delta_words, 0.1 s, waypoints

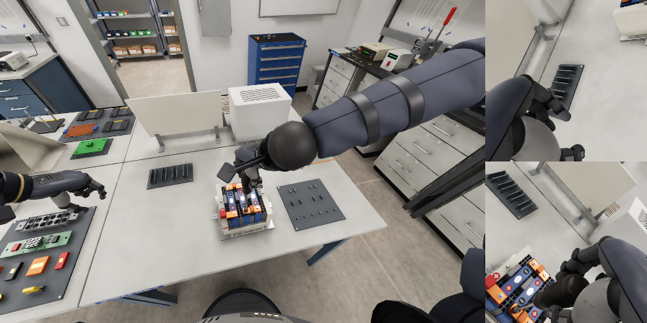R 12 370 276, 0 100 0, -47 0 88, 28, tips 15 24 124, 24 67 126, 6 67 125, -10 40 66, -22 39 59. L -418 432 239, 0 100 0, -53 0 -85, 19, tips 15 -23 125, 16 -70 125, 6 -43 74, -10 -40 66, -21 -39 59. Base. Camera 674, 0 74 67, 100 0 0

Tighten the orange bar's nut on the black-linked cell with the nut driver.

R right 0 close 7t500501500i500496500m500495500r500500500l500500500 L right 0 tipaway 0 close 1t500500500i500500500m500499500r500500500l500500500 B500500500
